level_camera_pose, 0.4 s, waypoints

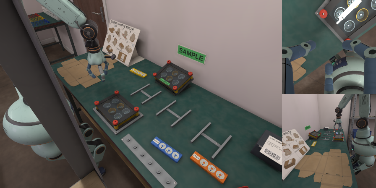R -242 495 743, 1 100 1, -54 1 -84, 60, tips 0 -38 146, 33 19 146, -33 19 147. Base. Camera 694, -2 65 76, 100 4 0
R440624436501600501446501416060t500500500i500500500m500500500 B500500500

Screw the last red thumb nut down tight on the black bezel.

done
